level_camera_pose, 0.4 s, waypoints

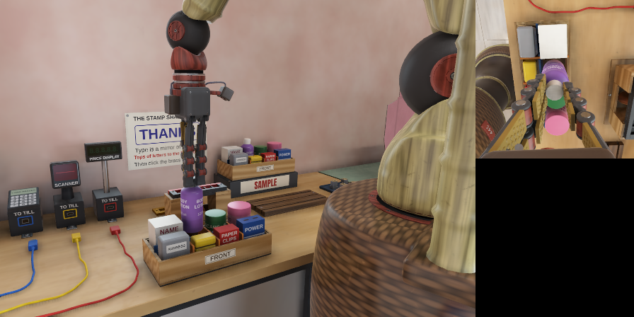R -96 191 687, -1 100 1, -50 -2 86, 22. Camera 1179, 0 22 98, 100 -1 0
R476548422499600501450498586022

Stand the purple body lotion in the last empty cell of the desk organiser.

R476556422499600501450498586020
